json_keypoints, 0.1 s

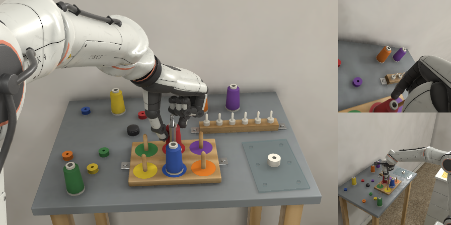R 674 -164 80, 1 -2 -100, 73 -69 2, 22, tips 22 36 176, 22 96 178, 9 63 91, -15 60 81, -32 59 74. Camera -87 -207 627, 83 6 -55, 4 -100 -5
{"arm": {"points": [672.3, -161.9, 200.2, 658.7, -149.2, 79.8, 689.5, -178.3, 80.7], "thumb": [21.7, 36.0, 176.3], "index": [21.7, 96.2, 178.1], "middle": [9.2, 63.0, 90.5], "ring": [-14.6, 59.9, 81.2], "little": [-31.6, 58.9, 74.2]}}

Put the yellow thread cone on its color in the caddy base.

{"arm": {"points": [672.4, -161.8, 200.5, 658.4, -148.8, 80.0, 690.0, -178.6, 81.0], "thumb": [21.7, 35.6, 176.3], "index": [21.7, 97.8, 178.1], "middle": [9.2, 64.0, 100.5], "ring": [-14.7, 57.6, 87.8], "little": [-29.6, 54.9, 80.2]}}
